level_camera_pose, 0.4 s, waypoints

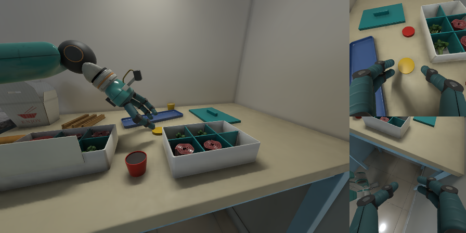R 355 99 35, -30 76 58, 78 -16 61, 39, tips 0 -29 146, 12 27 146, -12 28 147. L -76 141 358, 65 74 18, 13 12 -98, 55, tips 0 37 145, 12 -36 146, -12 -36 146. Base. Head 32 20. Camera 195, 0 35 94, 100 0 0
R589525259470576558578484561039t500500500i500500500m500500500 L481535340565574518513512402055t500500500i500500500m500500500 B500500500 E500500

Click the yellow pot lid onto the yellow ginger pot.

R589525259470576558578484561040t500500499m500500499 L484541342565574518513512402056t500501500
